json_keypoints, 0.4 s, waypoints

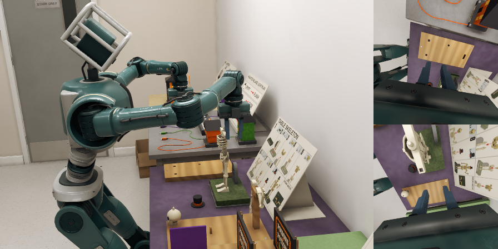R 524 -94 285, 0 0 -100, 100 0 0, 36. L 360 279 272, 0 0 -100, 100 1 0, 25. Base. Camera 250 -1497 775, 7 95 -30, 99 -9 -5
{"right": {"points": [523.9, -93.4, 404.6, 495.8, -94.0, 284.6, 551.7, -93.8, 284.5]}, "left": {"points": [360.0, 279.2, 392.2, 382.2, 278.9, 272.2, 337.0, 278.7, 272.3]}, "base": [0.0, 0.0, 0.000]}

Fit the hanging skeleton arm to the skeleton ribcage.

{"right": {"points": [560.1, -223.8, 317.8, 532.0, -227.7, 198.0, 587.8, -227.5, 197.8]}, "left": {"points": [360.6, 278.8, 392.0, 382.5, 278.6, 271.9, 337.4, 278.3, 272.2]}, "base": [-0.1, -0.1, 0.000]}
